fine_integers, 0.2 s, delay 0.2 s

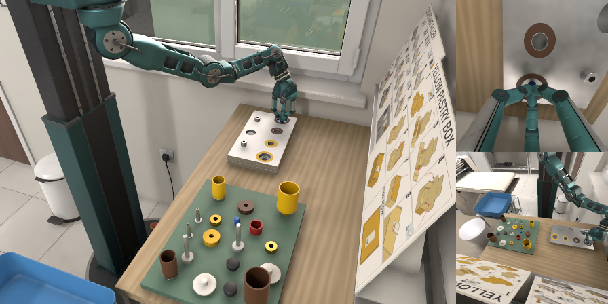R 458 444 60, 0 0 -100, -96 28 0, 0, tips 0 -8 152, 5 3 152, -7 4 153. Base. Camera 793 -720 810, -35 71 -61, 90 44 -1
45819,44449,5998,-18800,25143,-1,0,0,-806,15244,465,268,15216,-721,416,15320,0,0,0

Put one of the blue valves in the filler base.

45765,44447,6495,-18811,25160,-3,2138,0,-2224,15206,1913,1096,15204,-1914,1112,15177,1,0,0
